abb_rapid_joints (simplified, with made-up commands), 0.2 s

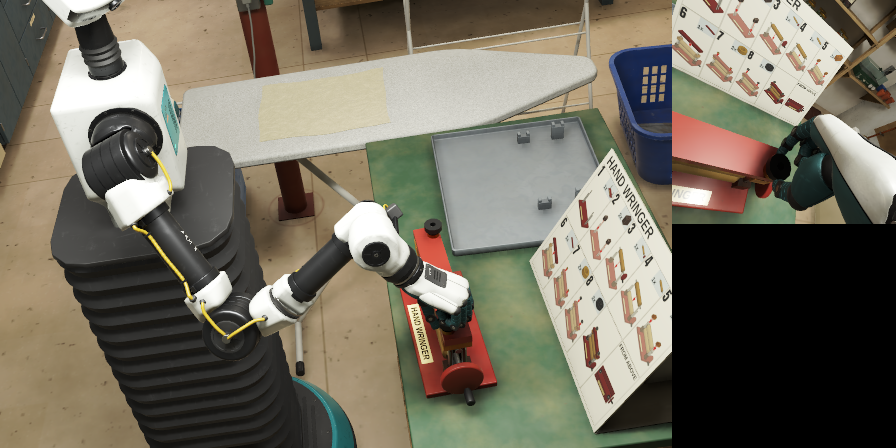R joints 23 28 107 19 -93 17, 513 -381 179, -1 0 -100, 98 -22 -1, 14, tips 9 27 124, 20 68 125, 6 45 75, -10 41 66, -21 40 60. Torso joints 445. Base. Camera 405 -1348 1291, -4 75 -66, 99 -7 -14
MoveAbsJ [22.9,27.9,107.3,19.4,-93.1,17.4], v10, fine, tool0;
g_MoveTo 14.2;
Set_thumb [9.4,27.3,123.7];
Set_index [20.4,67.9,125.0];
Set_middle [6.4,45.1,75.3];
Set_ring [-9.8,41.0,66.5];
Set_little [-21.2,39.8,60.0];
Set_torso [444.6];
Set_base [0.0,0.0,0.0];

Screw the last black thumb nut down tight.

MoveAbsJ [23.0,27.8,107.4,19.3,-93.3,17.4], v10, fine, tool0;
g_MoveTo 0.4;
Set_thumb [18.4,35.3,121.7];
Set_index [16.1,59.2,123.0];
Set_middle [6.4,45.1,74.5];
Set_ring [-9.8,41.0,65.7];
Set_little [-21.0,39.9,60.1];
